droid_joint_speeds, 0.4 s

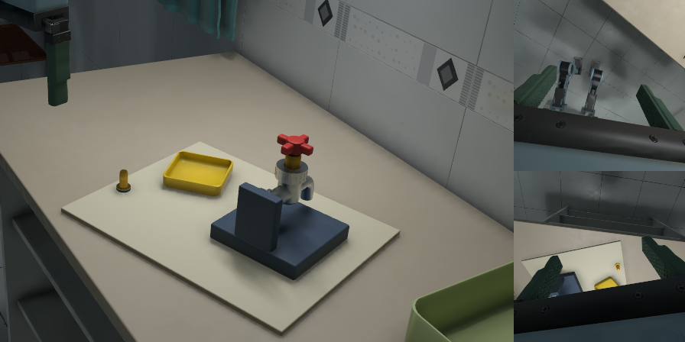R joints 54 121 5 115 128 -98 24, 347 -432 246, 0 0 -100, 0 100 0, 110. L joints 158 -1 -79 75 -61 106 -96, 426 -67 291, 0 0 -100, 0 -100 0, 110. Torso joints 262. Base. Camera -175 -1103 603, 73 48 -48, 59 -80 10

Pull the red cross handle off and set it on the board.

[0.00, 0.01, 0.01, 0.01, 0.01, 0.00, 0.01, 0.00, 0.00, 0.02, 0.00, 0.02, 0.00, 0.00, 0.01, 0.00, 0.000, 0.025, -0.119, 0.005]
